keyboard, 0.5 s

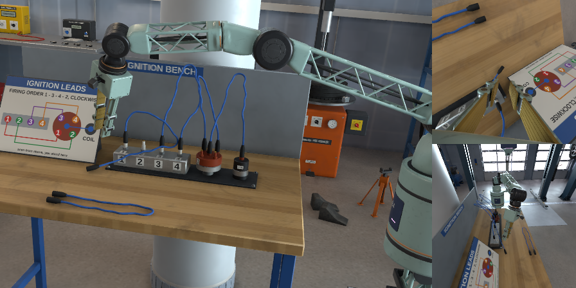R -360 514 1522, -21 93 29, -68 -35 64, 34. Base. Camera 692, 2 34 94, 100 -7 0

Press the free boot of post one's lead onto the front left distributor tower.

> a15 f28 w6 k13 e14 j5
